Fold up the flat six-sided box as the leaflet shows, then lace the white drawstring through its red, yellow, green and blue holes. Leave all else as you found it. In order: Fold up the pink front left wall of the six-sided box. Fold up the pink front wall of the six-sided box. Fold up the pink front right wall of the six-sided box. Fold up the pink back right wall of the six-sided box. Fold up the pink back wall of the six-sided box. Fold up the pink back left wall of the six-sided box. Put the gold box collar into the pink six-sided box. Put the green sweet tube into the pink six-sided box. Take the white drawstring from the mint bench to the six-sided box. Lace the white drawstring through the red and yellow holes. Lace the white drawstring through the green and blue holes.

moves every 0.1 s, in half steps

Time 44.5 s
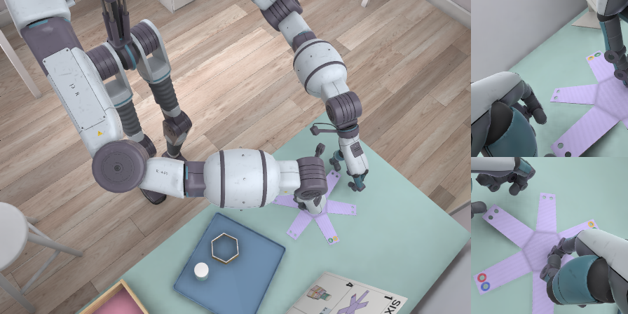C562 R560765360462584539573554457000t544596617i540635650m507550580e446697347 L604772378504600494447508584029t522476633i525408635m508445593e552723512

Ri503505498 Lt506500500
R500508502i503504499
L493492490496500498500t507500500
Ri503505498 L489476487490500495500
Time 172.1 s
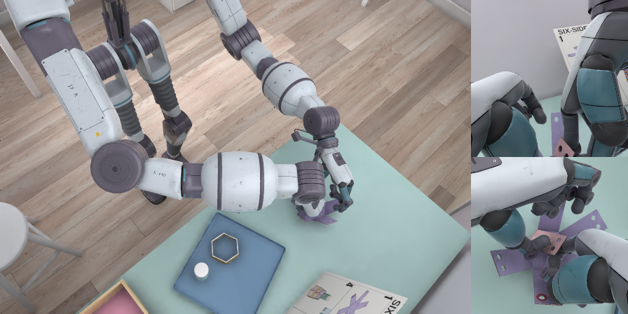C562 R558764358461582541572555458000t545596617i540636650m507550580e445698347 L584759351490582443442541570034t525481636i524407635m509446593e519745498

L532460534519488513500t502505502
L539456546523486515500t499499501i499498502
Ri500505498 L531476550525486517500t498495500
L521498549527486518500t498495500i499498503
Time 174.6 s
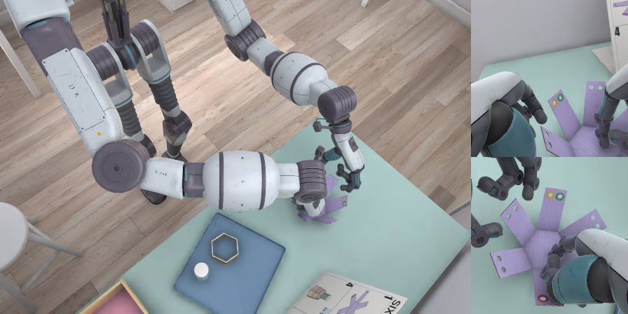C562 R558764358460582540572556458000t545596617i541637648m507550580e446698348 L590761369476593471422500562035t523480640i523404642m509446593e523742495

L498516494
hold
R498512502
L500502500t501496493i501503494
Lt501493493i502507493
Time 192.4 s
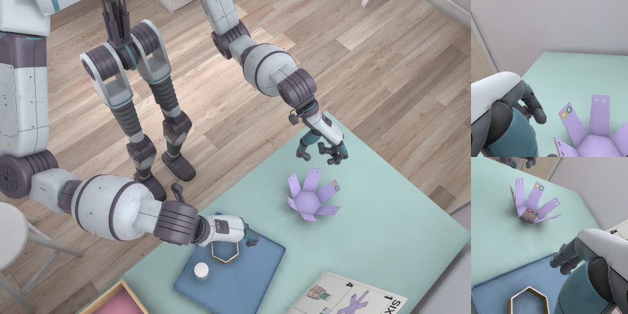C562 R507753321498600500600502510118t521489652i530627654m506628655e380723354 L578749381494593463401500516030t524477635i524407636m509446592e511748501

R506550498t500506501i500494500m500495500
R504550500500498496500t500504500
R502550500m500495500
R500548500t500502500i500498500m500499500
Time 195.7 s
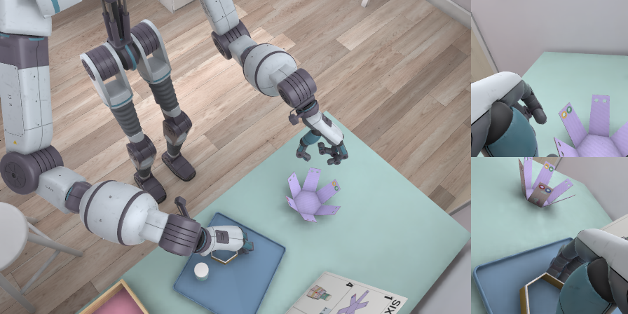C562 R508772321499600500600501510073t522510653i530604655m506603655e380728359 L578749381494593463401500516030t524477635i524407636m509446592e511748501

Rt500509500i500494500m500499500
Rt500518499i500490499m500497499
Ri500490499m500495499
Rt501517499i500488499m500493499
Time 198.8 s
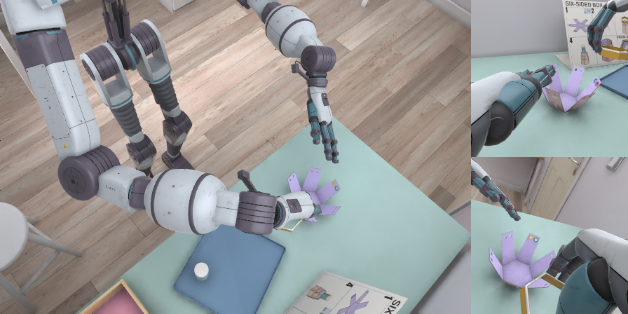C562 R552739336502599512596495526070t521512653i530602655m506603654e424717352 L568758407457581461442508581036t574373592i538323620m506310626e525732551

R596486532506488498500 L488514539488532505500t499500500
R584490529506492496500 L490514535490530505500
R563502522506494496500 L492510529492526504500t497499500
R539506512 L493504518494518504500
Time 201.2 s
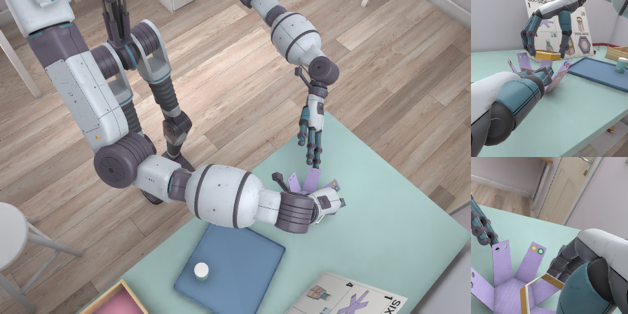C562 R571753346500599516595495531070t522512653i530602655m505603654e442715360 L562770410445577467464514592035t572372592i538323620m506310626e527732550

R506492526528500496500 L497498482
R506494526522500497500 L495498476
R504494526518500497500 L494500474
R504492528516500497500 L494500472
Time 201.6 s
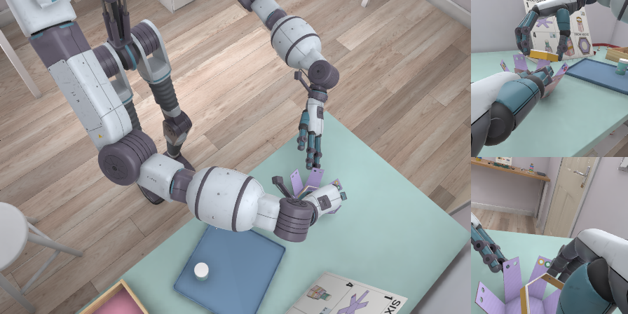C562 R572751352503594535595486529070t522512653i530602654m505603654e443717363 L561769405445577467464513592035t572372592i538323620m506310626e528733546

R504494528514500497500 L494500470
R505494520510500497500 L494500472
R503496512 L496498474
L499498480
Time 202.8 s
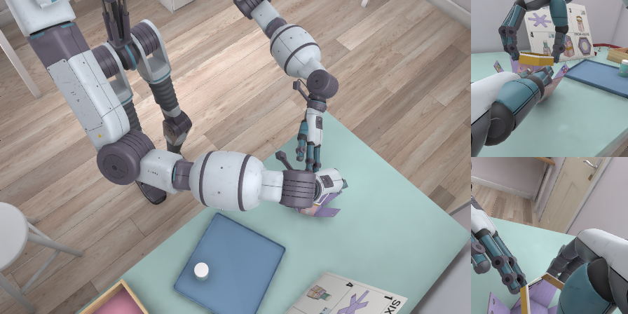C562 R574750359499599513595496531070t521512653i529601654m505602654e442718363 L560771397445577467464514592035t572372592i538323620m506310626e528735539

R500508508474498506500 L498506500
R500510504486498505500 L498504504m500499499
R500506500494500502500 L497498514m500499498
L492496527m500501501
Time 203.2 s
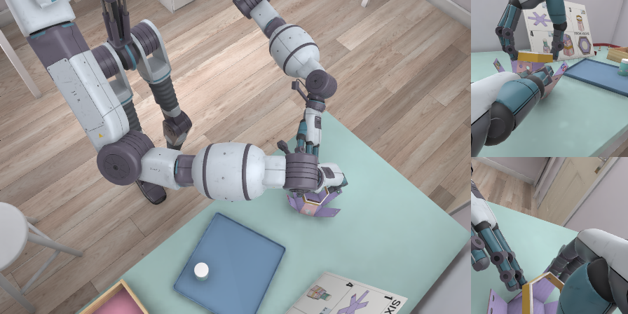C562 R574751359498600501595502532070t521511653i529602654m505602654e442717363 L559772399445577467464514592036t572372592i538323620m506309624e527735540

L486496537
R498506498 L480496541m500502502
R500506496 L466498542m500501501
R500506494t500517499m501495500 L450500543
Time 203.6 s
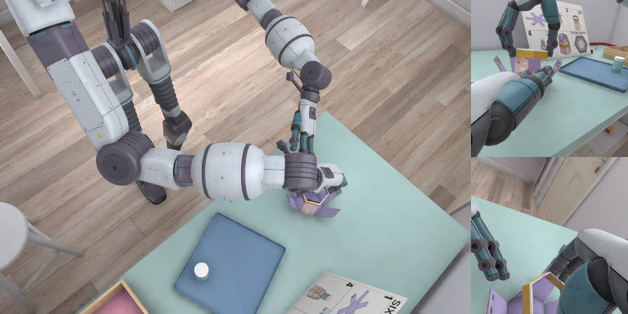C562 R574751359498600501595502531070t521511653i529602654m505602654e442718363 L554771407445577467464514592035t572372592i538323620m506311626e524733550

R498506494 L456502535
L477500517
hold
hold
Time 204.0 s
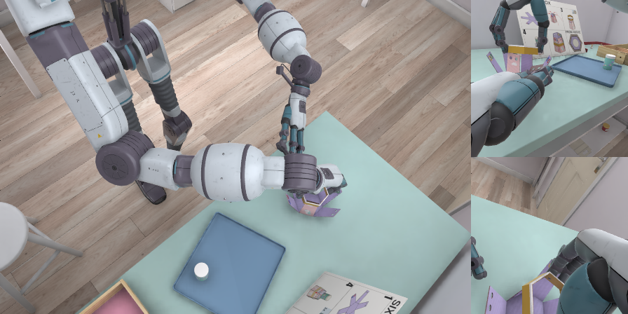C562 R573751358498600501595502531070t521511653i529602654m506602654e442717363 L548771412445577467464514592035t572372592i538323620m506310626e520732556

hold
hold
hold
hold
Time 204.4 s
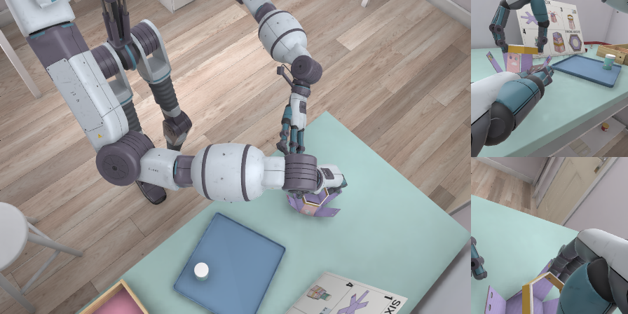C562 R573751358498600501595502531070t521511653i529602654m506602655e442717363 L548771412445577467464514592035t572372592i538323620m506310626e520732556

L521500491500502500500
L541498482500506500500
L553494477500508500500
L551494475500508500500
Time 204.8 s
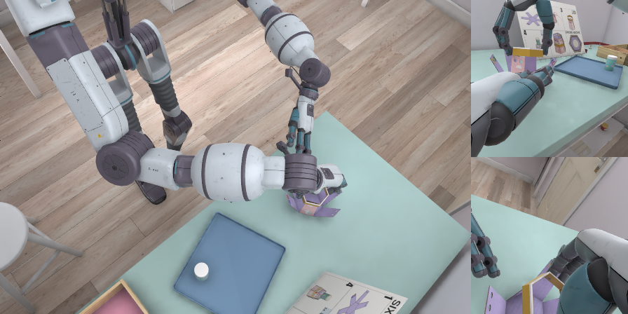C562 R573751358498600500595502531070t521511653i529602654m506602655e442717363 L555771409444577469467514594035t572372592i538323620m506310626e526732550

L543496475500506500500
L533498474500506500500
L520496473
Rt502518499m500495499 L512496473
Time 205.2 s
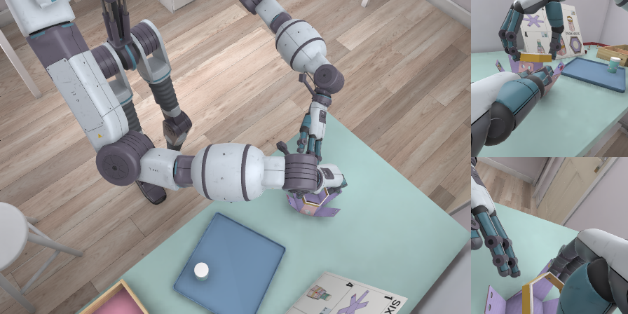C562 R573751358498600500595502531070t521511653i530602654m506602655e442717363 L562770403442577472472514595035t572372592i538323620m506310626e531732541

L504498474
L502498474
R500504500502500500500
R500500500504502498500 L502500494
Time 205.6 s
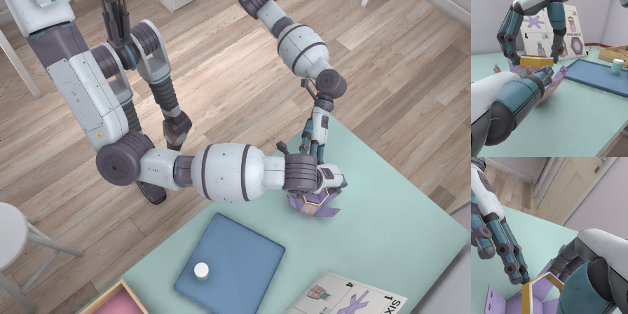C562 R573751358498600501595502531070t522511653i530602654m506602654e442717363 L563769399442577472471514595035t572372592i538323620m506310626e533733537

R502500498506506494500
R502502498507510490500
R502502500509510487500
R502502500507508490500
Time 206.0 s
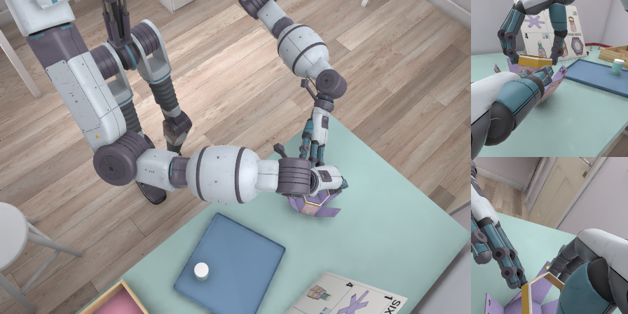C562 R574751358504600505596495527070t522511653i530602654m506602654e438721364 L563769398443577471471514595035t572372592i538323620m506310626e533733537

R502502498506506494500
hold
hold
hold
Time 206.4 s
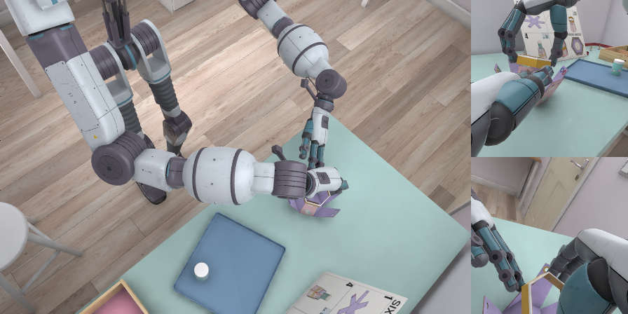C562 R575751358508599509597490523070t522511653i530602654m506602654e437722365 L563769398443577471471514595035t572372592i538323620m506310626e533733537

R500502504484500503500 L500504500
R503504510470500508500 L498508500
R503504512468500508500 L498508500
R503504510470500508500 L500506502502500500500
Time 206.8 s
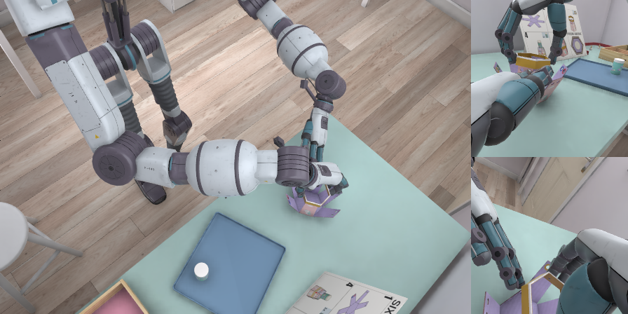C562 R575752359504600493597498524070t522511653i530602654m506602654e438721365 L563770398443577471471514595035t572372592i538323620m506310626e532733537

R502504508476500505500 L500506500
R502504506480500505500 L500504500
R500506504486500505500 L500506500
R500502502492498502500 L500504500
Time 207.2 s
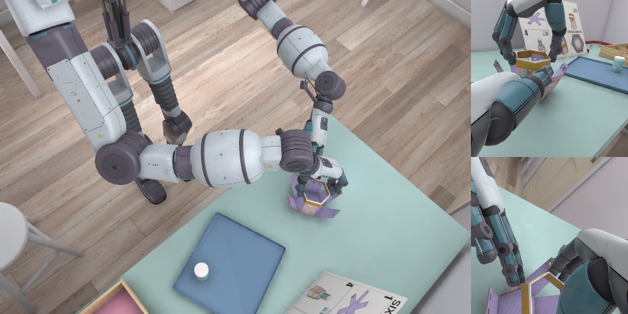C562 R575752360500597478597505523070t522511653i530602654m506602654e440720365 L563771399443577472471513595035t572372592i538323620m506310626e532733537

R500502502 L500504500
R500504500
hold
hold
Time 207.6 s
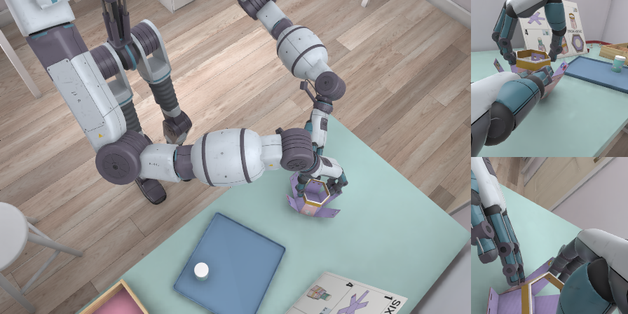C562 R575753360500597477597506524070t522511653i530602654m506602654e440720365 L563772399443577472471513595035t572372592i538323620m506310626e532733537

hold
R500500500502502500500 L501498512
R500500500504502500500 L502498526500502500500
R500500500506500500500 L500496534
R500498500506500500500 L496496536498502500500
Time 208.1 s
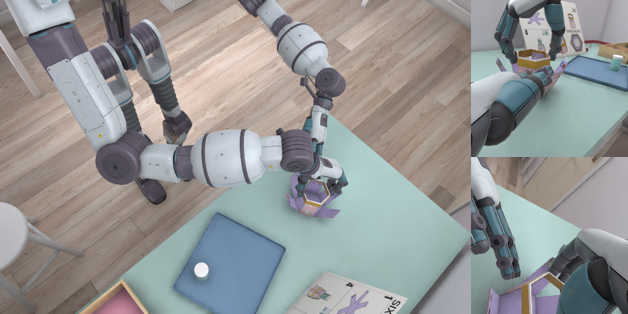C562 R575753360500598479597505524070t522511653i530602654m506602654e440720365 L563771403443577472472513595035t572372592i538323620m506310626e532732540

R498498498506500500500 L488498541
R498500498506500502500 L483500545500502500500
L473500546
L460502540
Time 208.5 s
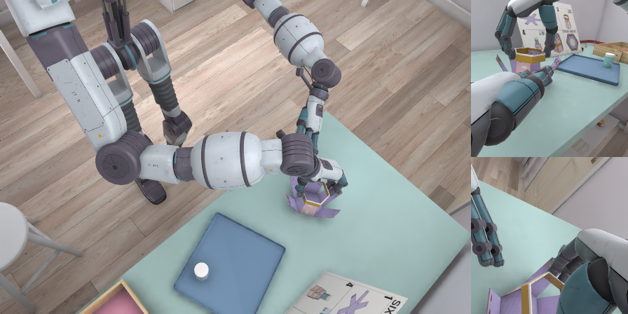C562 R575753360499599483597505524070t522511653i530602654m506602654e440720365 L559771412443577473473514595035t572372592i538323620m506310626e529730550

L446502529
R500500500 L433502516
R500498500 L428502506
R500498500500500502500 L434502500
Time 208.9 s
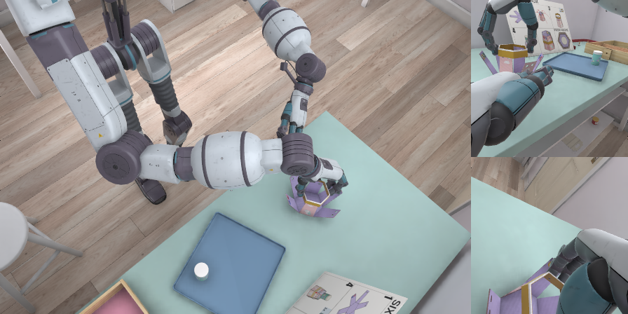C562 R575752360499599483597505524070t522511653i530602654m506602654e440720365 L546771417443577473473514595035t572372592i538323620m506310626e522730558

R502500500502500508500 L451502483
R506498498505500514500 L472502462
R510498497505500522500 L476502431
R512498495508502528500 L475504409
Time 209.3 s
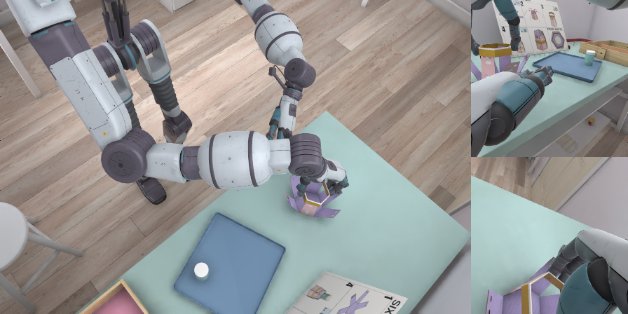C562 R575752360492599485596511524070t522511653i530602654m506602654e446716364 L539772411443577473473514595035t572372592i538323620m506310626e521734553

R510500497508502530500 L472502405
R508498498508500530500 L475502417
R506496500508500526500 L485500445
R508496500507500520500 L498498472
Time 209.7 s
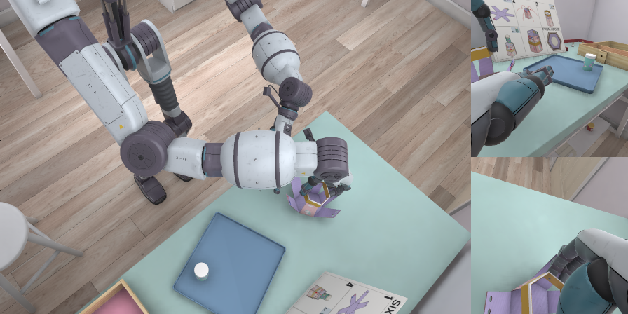C562 R576752359469595492591532525070t522511653i530602654m506602654e459707365 L533772391442577473474513596035t572372592i538323620m506310626e521739538

R504500500503500512500 L511498487
R502498500500500506500 L523498489
L533500486
L539500486
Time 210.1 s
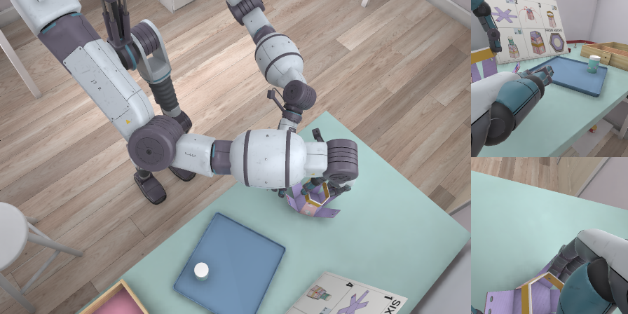C562 R576751359463593493589537525070t522511653i530602654m506602654e463703366 L537772389442577473473514595035t572372592i538323620m506310626e523739534

R500502500 L545498485
L545500487
L532500492
Rt500518499i501488499m499495499
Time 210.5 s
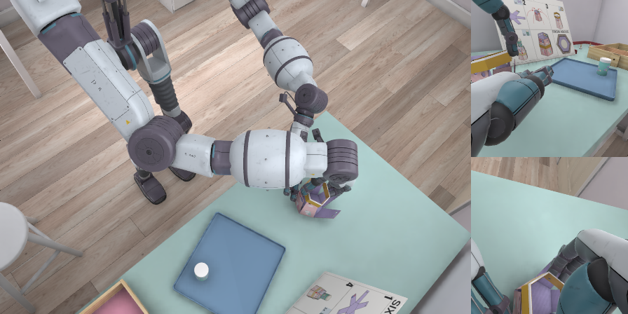C562 R577752359463593493589537525070t522511653i530602654m506602654e463703366 L546772386442577473473514595035t572372592i538323620m506310626e527738530

L500500500500500500500
hold
hold
hold
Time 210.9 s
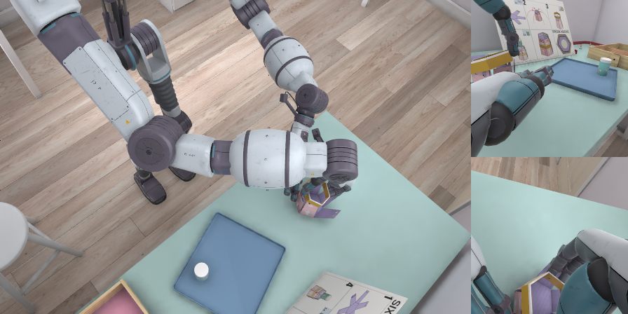C562 R576752359464593493589537525070t521512653i530602654m505602654e463704366 L546772386442577473473514595035t572372592i538323620m506310626e527738530

L504500498
L506498496
L504498496
hold
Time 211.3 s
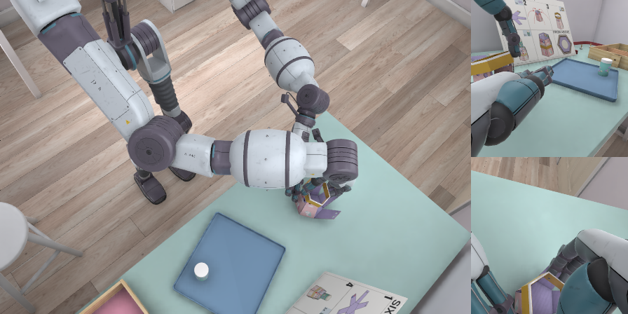C562 R576752359464593493589537525070t521512653i530602654m505602654e463703366 L547771385442577473473514595035t572372592i538323620m506311626e528738529

hold
R500502506488500503500 L500502500
R503504512478500505500 L500504500
R503506514476500507500
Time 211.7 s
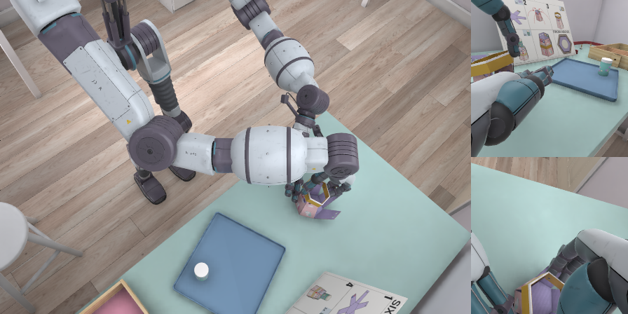C562 R576752360462591486589541522070t521512653i530602654m505602654e464703367 L547772385442577473473514595035t572372592i538323620m506310626e528738529

R503506510480500505500 L502502500
R500504504486498503500 L502502500
R498502498492498500500
R494500494496498494500
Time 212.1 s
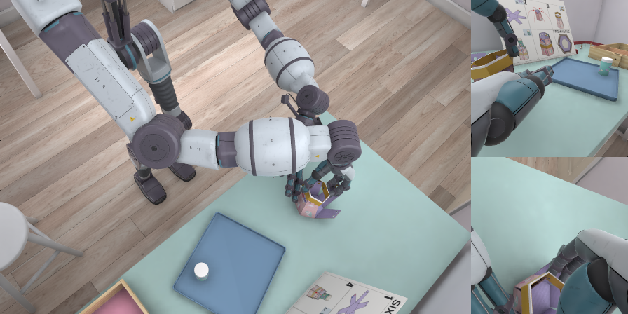C562 R577753361460588476587545518070t521512653i530602654m505602654e465703368 L547772385442577473473514595035t572372592i538323620m506310626e528738529

R492500492497498488500
R492502492497498486500
R492500494497498484500
R494498498499496482500t502518499 L500500500
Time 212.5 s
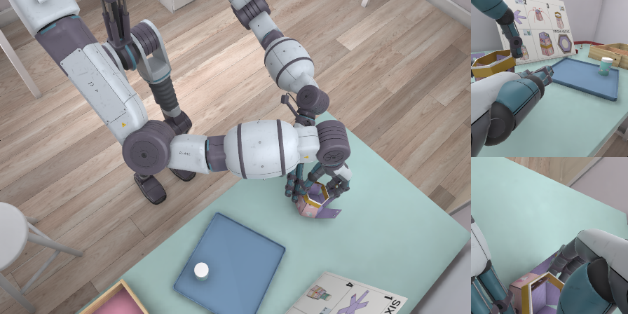C562 R575753359469591473591537519070t521512653i530602654m505602654e458707365 L547772385442577473473514595035t572372592i538323620m506311626e528738529

R494498500503496480500
R494498500507496476500
R490502501510498473500
R490500499514498471500
